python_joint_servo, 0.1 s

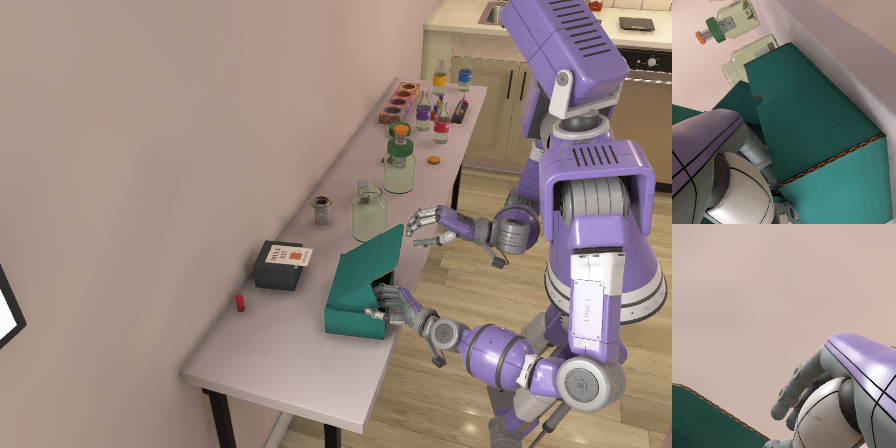R joints 19 19 -74 130 -80 -78 69, 343 17 228, 85 0 -53, 53 0 85, 17, tips 15 30 124, 21 63 125, 4 63 125, -12 63 122. L joints 4 39 -29 110 -15 4 -41, 434 128 88, 98 0 -18, -1 100 -2, 0, tips 15 -42 122, 19 -55 124, 4 -57 125, -12 -61 120. Torso joints 510. Base. Camera 309 1124 1023, 16 -81 -57, -98 -18 -2
right.servo_j([0.339, 0.338, -1.295, 2.263, -1.389, -1.360, 1.196])
right.gripper.move(0.017)
right.move_thumb(0.015, 0.030, 0.124)
right.move_index(0.021, 0.063, 0.125)
right.move_middle(0.004, 0.063, 0.125)
right.move_ring(-0.012, 0.063, 0.122)
left.servo_j([0.063, 0.685, -0.498, 1.911, -0.259, 0.065, -0.708])
left.gripper.move(0.000)
left.move_thumb(0.015, -0.042, 0.122)
left.move_index(0.019, -0.055, 0.124)
left.move_middle(0.004, -0.057, 0.125)
left.move_ring(-0.012, -0.061, 0.120)
torso.move(0.510)
base.move(0.000, 0.000, 0.000)

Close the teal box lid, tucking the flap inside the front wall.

right.servo_j([0.341, 0.338, -1.292, 2.263, -1.386, -1.358, 1.191])
right.gripper.move(0.018)
right.move_ring(-0.012, 0.064, 0.122)
left.servo_j([0.067, 0.683, -0.501, 1.901, -0.260, 0.063, -0.708])
left.move_thumb(0.020, -0.056, 0.116)
left.move_index(0.020, -0.042, 0.119)
left.move_middle(0.005, -0.054, 0.124)
